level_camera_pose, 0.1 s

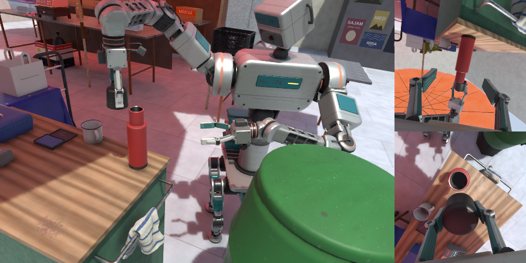R -248 370 836, -1 100 -1, 42 0 -91, 71. L 69 509 877, -99 13 -1, 1 -1 -100, 112. Camera 1510, 4 50 87, 100 -9 0
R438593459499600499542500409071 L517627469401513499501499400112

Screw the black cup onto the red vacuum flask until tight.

R442593461496600496549498413061 L517627469401514499501499400112
